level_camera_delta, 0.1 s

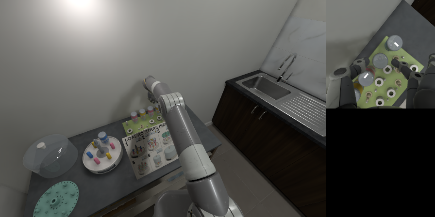R -45 759 834, 16 94 31, 89 0 -45, 61, tips 0 -43 176, 30 124 157, 0 41 178, -30 122 159. Base. Camera 905, 0 70 71, 100 0 0

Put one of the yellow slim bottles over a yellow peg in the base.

R500525499500500500502t500499500i500500500m500501500r500502498 B500500500
